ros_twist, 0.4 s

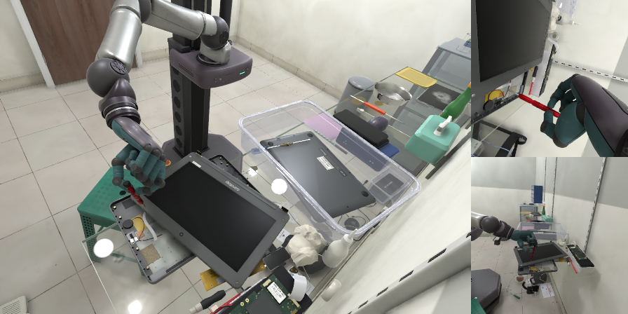R 575 -585 113, 53 -68 -51, 79 62 -1, 0, tips 18 36 107, 19 55 108, 6 45 63, -10 43 56, -22 42 51. Camera 878 -664 503, -48 53 -70, 65 75 12

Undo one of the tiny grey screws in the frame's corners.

twist: {linear: {x: -0.108, y: 0.189, z: 0.008}, angular: {x: 0.01, y: 0.00, z: -0.58}}
gripper: {position: 0.000}
thumb: {thumb_x: 0.002, thumb_y: 0.013, thumb_z: -0.007}
index: {index_x: 0.002, index_y: -0.009, index_z: -0.004}
middle: {middle_x: 0.000, middle_y: 0.000, middle_z: 0.000}
ring: {ring_x: 0.000, ring_y: 0.000, ring_z: 0.000}
little: {little_x: 0.000, little_y: 0.000, little_z: 0.000}
